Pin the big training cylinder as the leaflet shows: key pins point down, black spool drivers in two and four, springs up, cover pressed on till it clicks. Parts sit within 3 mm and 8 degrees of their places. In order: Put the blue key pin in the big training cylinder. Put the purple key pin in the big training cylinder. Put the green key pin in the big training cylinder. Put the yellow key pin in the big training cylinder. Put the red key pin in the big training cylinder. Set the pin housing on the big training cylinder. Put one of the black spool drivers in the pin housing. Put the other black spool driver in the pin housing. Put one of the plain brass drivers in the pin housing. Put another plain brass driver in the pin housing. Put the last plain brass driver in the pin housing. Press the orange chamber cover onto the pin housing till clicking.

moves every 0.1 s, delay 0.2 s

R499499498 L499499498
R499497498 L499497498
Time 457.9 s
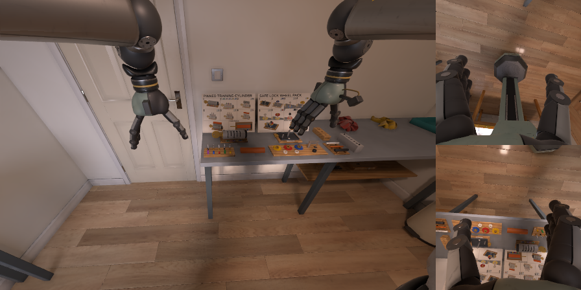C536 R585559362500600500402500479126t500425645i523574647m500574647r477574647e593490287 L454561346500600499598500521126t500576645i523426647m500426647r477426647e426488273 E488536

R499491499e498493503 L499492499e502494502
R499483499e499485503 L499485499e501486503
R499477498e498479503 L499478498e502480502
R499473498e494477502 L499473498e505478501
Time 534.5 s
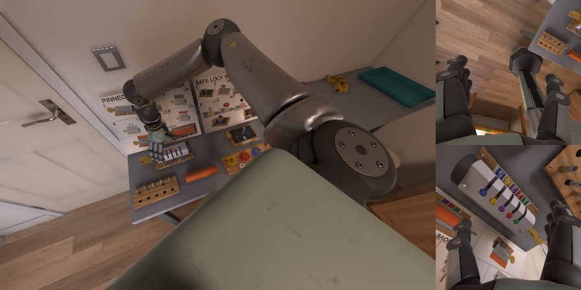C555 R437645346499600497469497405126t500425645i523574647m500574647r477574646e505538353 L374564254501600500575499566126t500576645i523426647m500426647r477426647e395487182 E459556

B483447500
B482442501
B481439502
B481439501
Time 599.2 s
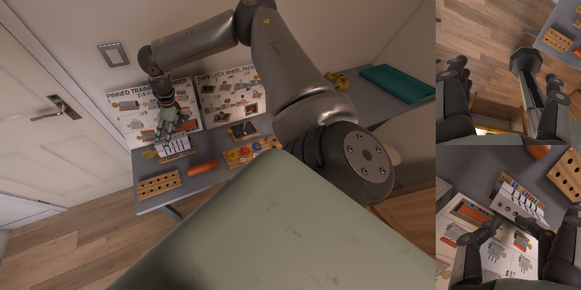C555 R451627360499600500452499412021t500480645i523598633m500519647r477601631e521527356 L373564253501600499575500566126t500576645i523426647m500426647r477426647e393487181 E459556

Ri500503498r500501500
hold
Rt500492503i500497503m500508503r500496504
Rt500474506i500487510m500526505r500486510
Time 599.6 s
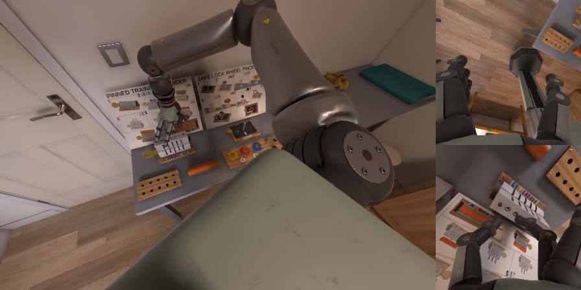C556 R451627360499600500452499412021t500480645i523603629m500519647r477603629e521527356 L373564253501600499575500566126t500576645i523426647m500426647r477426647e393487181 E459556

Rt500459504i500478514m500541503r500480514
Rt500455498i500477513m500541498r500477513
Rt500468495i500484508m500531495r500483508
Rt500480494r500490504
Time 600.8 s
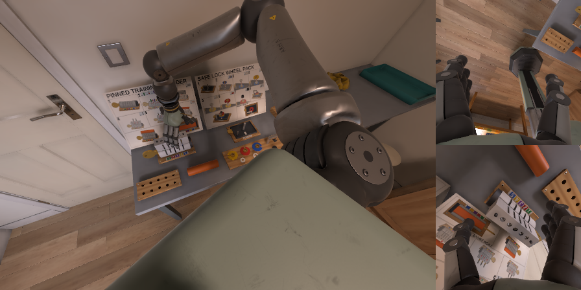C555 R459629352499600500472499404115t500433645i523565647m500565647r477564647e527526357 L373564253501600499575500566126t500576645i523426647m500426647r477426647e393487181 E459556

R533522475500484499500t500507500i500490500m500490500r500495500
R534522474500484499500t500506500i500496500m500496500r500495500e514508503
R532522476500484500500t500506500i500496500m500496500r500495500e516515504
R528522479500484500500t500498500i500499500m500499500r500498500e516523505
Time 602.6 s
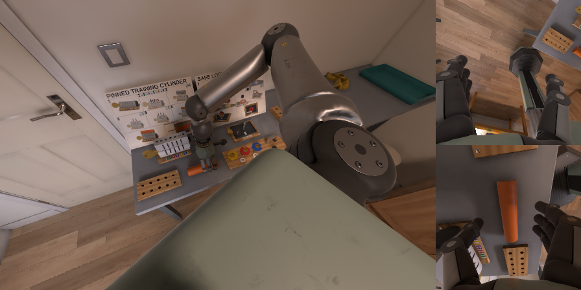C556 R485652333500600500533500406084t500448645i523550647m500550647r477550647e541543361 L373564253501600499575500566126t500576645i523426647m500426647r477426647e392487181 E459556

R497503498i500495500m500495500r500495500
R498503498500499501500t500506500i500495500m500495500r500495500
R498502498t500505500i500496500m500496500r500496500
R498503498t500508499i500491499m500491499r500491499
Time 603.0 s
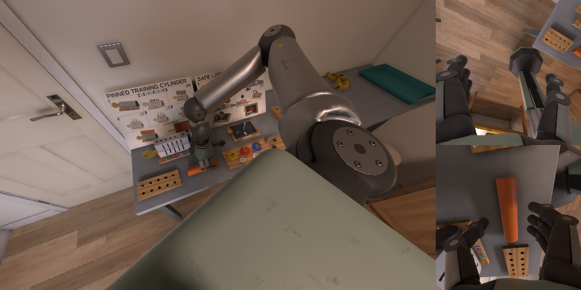C556 R483653332500600500533500406064t500458645i523540647m500540647r477540647e539544361 L373564253501600499575500566126t500576645i523426647m500426647r477426647e392487181 E459556

R498503498t500501500i500499500m500499500r500499500
R498503498t500506499i500497500m500497500r500497500
R498504499t500499500i500502500m500502500r500502500
R498505499m500501500r500501500
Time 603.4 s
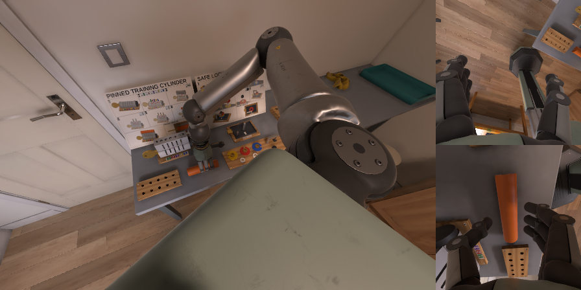C556 R482655332499600500534500406054t500463645i523535646m500535646r477535646e537545361 L373564253501600499575500566126t500576645i523426647m500426647r477426647e392487181 E459556

R499509498
R500516498
R500519499
R500519500
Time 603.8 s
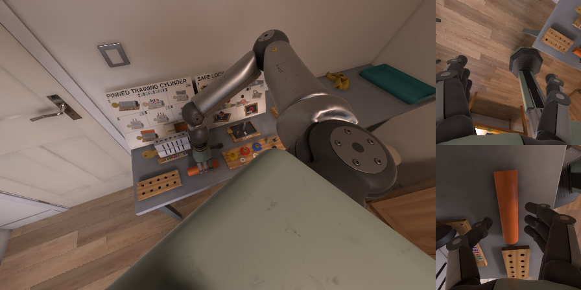C556 R481659331499600500534500406055t500463645i523536646m500535646r477536646e535548361 L373564253501600499575500566126t500576645i523426647m500426647r477426647e392487181 E459556

R501514500
hold
hold
hold
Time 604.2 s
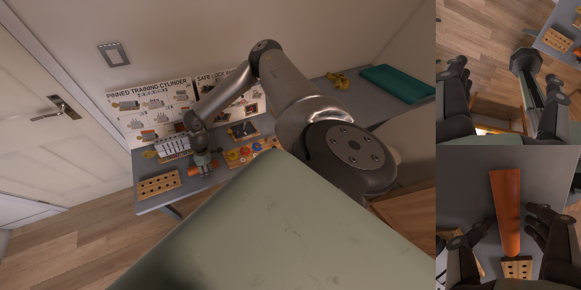C556 R481666331500600500534500406055t500463645i523536646m500535646r477536646e534552361 L373564253501600499575500566126t500576645i523426647m500426647r477426647e392487181 E459556

Rt500503500i500497500m500497500r500497500
Rt500507500i500493500m500493500r500493500
Rt500510500i500490500m500490500r500490500
Rt500512500i500489500m500489500r500489500
Rt500511498i500495499m500495499r500495499
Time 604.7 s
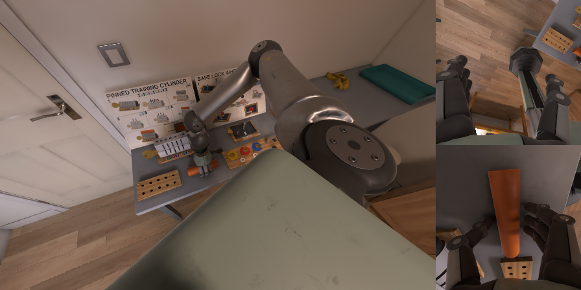C556 R481666331499600500534500406047t500466645i523532646m500531646r477532647e534552361 L373564253501600499575500566126t500576645i523426647m500426647r477426647e392487181 E459556

Rt500524491i500488497m500488497r500488497
Rt500538480i500480493m500480493r500480493
Rt500540478i500477492m500477492r500477492
Rt500540478i500475491m500474491r500474491
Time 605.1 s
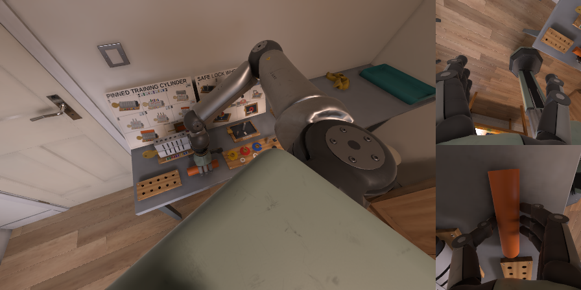C556 R481666331499600500534500406034t500474644i523526646m500526646r477526646e534552361 L373564253501600499575500566126t500576645i523426647m500426647r477426647e392487181 E459556

hold
hold
R498492500m500475491r500475491
R494483502
R483476507
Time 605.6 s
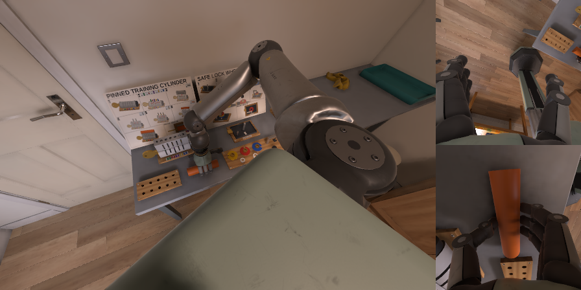C556 R481666331500600500534500406032t500475643i523525646m500525646r477525646e534551361 L373564253501600499575500566126t500576645i523426647m500426647r477426647e392487181 E459556

R473472510e485481499
R467467511e479479497
R466463510e479478496
R467462510500499500500e480478495
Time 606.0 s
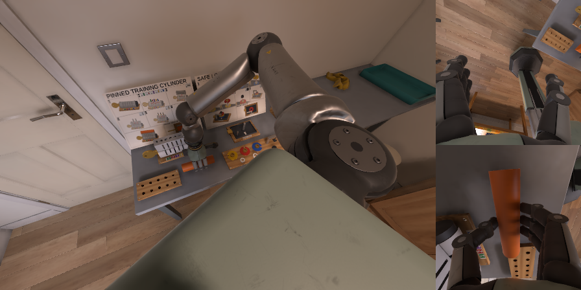C556 R472655335499600500534500406032t500475643i523525646m500525646r477525646e529544360 L373564253501600499575500566126t500576645i523426647m500426647r477426647e392487181 E459556

R467462512499499500500e481477494
R469464513499498500500
R471465514
R477472511500499500500
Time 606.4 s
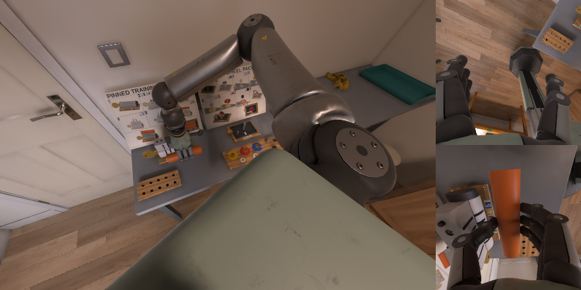C556 R457639340499600499535499406032t500475643i523525646m500525646r477525646e521534358 L373564253501600499575500566126t500576645i523426647m500426647r477426647e393487181 E459556

R484481508500499500500
R492490504500499500500
hold
hold
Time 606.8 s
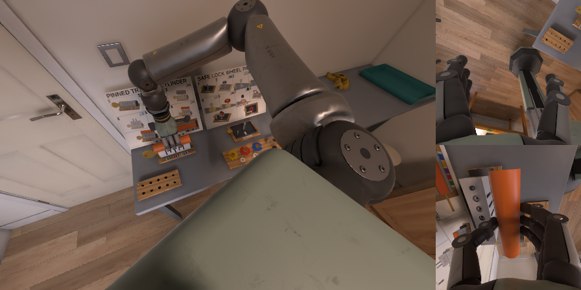C556 R448628344500600498537499407032t500475643i523525646m500525646r477525646e516529356 L373564253501600499575500566126t500576645i523426647m500426647r477426647e393487181 E459556

hold
hold
R497501509
R493503518
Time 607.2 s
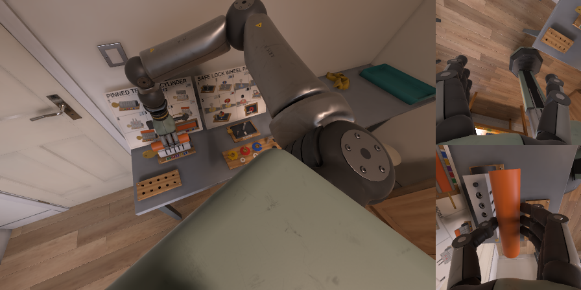C556 R448628344500600499537499407032t500475643i523525646m500525646r477525646e516529355 L373563253501600499575500566126t500576645i523426647m500426647r477426647e393487181 E459556

R490505525500500501500
R489506527
R493508520
R497509509t500539479
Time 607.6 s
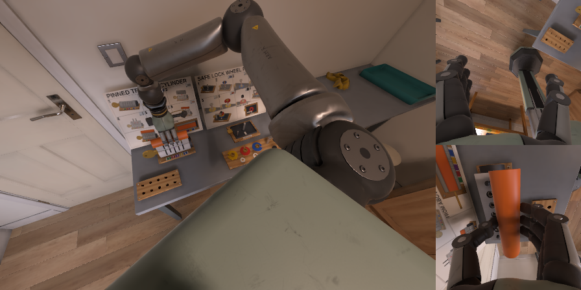C556 R444630353499600498537499407032t500475643i523525646m500525646r477525646e513531355 L373564253501600499575500566126t500576645i523426647m500426647r477426647e393487181 E459556

R500505503
hold
R501499499
hold
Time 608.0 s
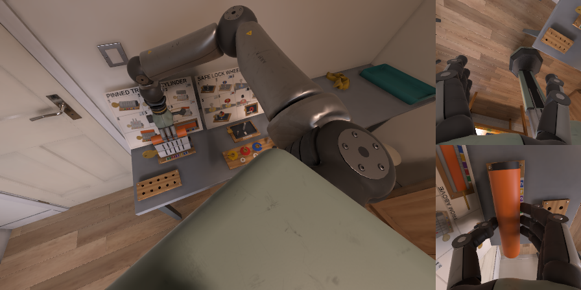C556 R442633357499600498538499407032t500475643i523525646m500525646r477525646e512533355 L373563253501600499575500566126t500576645i523426647m500426647r477426647e393487181 E459556

hold
hold
R501501500
R501503500
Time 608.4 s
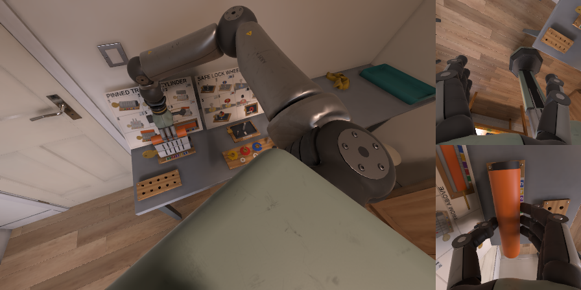C556 R442633357499600499537499407032t500475643i523525646m500525646r477525646e512533355 L373564253501600499575500566126t500576645i523426647m500426647r477426647e393487181 E459556

R501504499
R501504499
R501504499
R501503500
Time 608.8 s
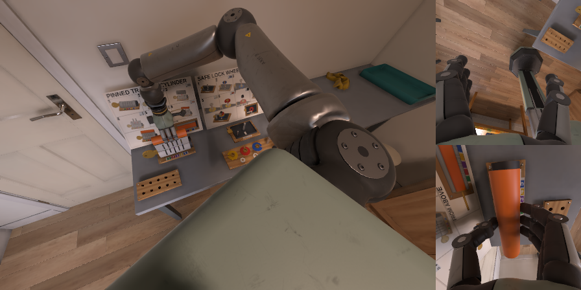C556 R442635357499600499537499407032t500475643i523525646m500525646r477525646e511534355 L373563253501600499575500566126t500576645i523426647m500426647r477426647e393487181 E459556

R501502500
hold
hold
hold
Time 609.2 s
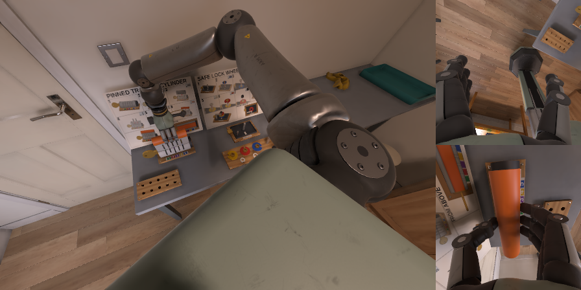C555 R442635357499600498537499407032t500475643i523525646m500525646r477525646e511535355 L373564253501600499575500566126t500576645i523426647m500426647r477426647e392487181 E459556

R501505500
R501508500
R501510499
R501512499t500540478i500476492m500476492r500476492
R501514500
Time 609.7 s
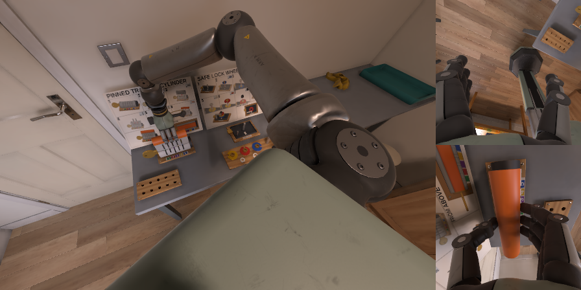C555 R442636358499600498537499407032t500475643i523525646m500525646r477525646e510535356 L373563254501600499575500566126t500576645i523426647m500426647r477426647e392487182 E459556

R501516500
R501517500
hold
hold
